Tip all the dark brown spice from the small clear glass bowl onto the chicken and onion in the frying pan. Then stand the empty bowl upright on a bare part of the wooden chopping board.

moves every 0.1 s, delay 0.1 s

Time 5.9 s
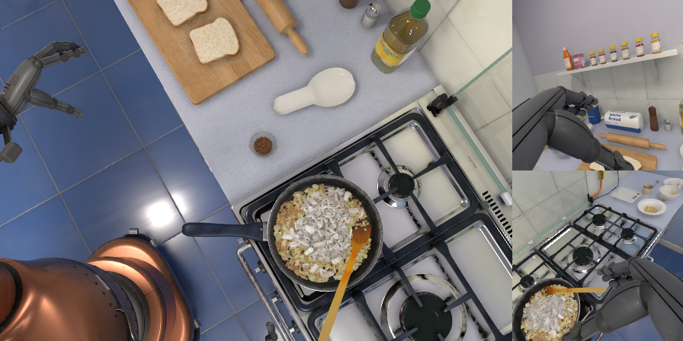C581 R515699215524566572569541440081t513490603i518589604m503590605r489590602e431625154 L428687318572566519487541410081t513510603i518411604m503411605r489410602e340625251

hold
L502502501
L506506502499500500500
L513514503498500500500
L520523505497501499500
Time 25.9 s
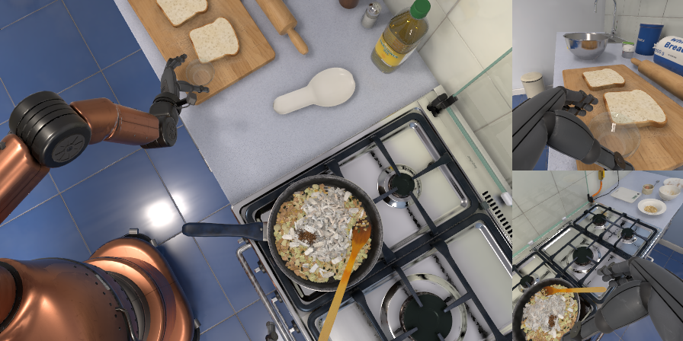C581 R515699215524566572569541440081t513490603i518589604m503590605r489590602e431625154 L462782359563564545558501418081t513511603i518411604m503411605r489409602e419689299

L485460490
L484457489
L485461490
L488468491
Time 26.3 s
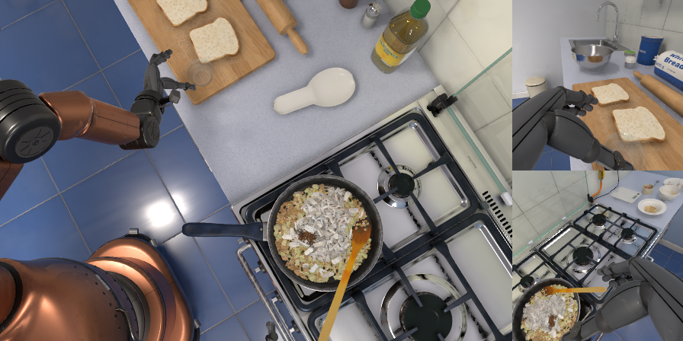C581 R515699215524566572569541440081t513490603i518589604m503590605r489590602e431625154 L455763354563564544557500418081t513510603i518411604m503411605r489409602e412668297

L491478494
L495487497
L498494499
hold
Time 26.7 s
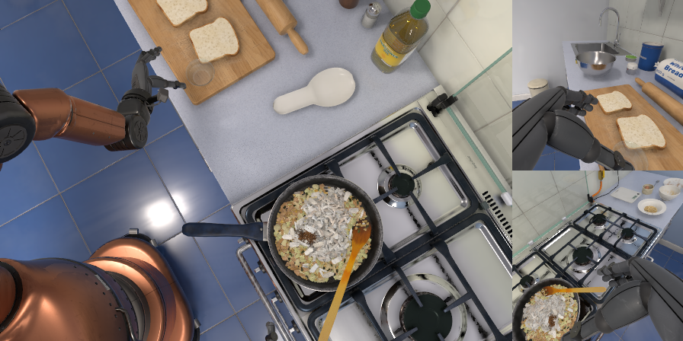C581 R515699215524566572569541440081t513490603i518589604m503590605r489590602e431625154 L452756352563564545558500418081t513510603i518411604m503411605r489409602e409662295

hold
hold
hold
hold
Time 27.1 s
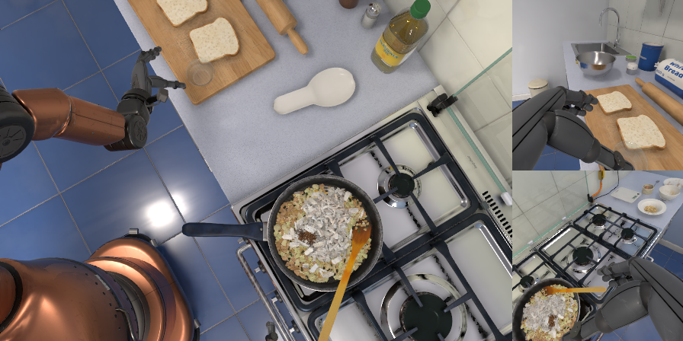C581 R515699215524566572569541440081t513490603i518589604m503590605r489590602e431625154 L452756352563564545558500418081t513510603i518411604m503411605r489409602e409661295

hold
hold
hold
hold
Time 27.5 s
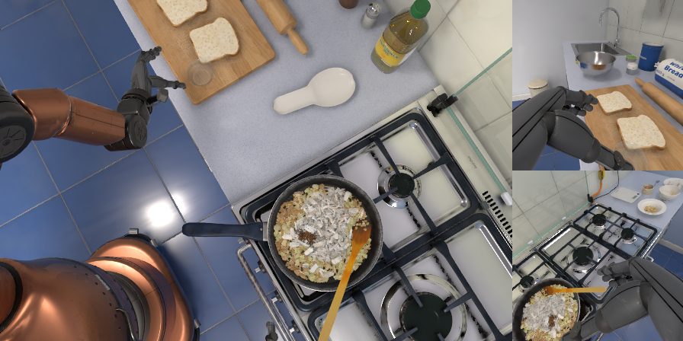C581 R515699215524566572569541440081t513490603i518589604m503590605r489590602e431625154 L452756352563564545558500418081t513510603i518411604m503411605r489409602e409661295

done
